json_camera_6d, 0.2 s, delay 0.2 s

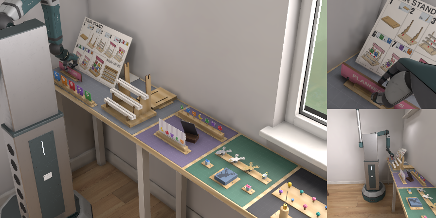R -534 -231 2921, -19 69 70, 73 -37 57, 12, tips 15 27 124, 15 66 126, 7 43 74. Base. Camera 2245, -1 -84 -54
{"arm": {"position": [-0.534, -0.231, 2.921], "rotation": [-0.654, -0.623, 0.430, 0.731, -0.373, 0.571], "gripper": 0.012, "thumb": [0.015, 0.027, 0.124], "index": [0.015, 0.066, 0.126], "middle": [0.007, 0.043, 0.074]}, "base": [0.000, 0.000, 0.000]}

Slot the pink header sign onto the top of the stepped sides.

{"arm": {"position": [-0.534, -0.231, 2.921], "rotation": [-0.653, -0.622, 0.432, 0.732, -0.373, 0.569], "gripper": 0.003, "thumb": [0.015, 0.032, 0.124], "index": [0.016, 0.059, 0.126], "middle": [0.006, 0.043, 0.075]}, "base": [0.000, 0.000, 0.000]}
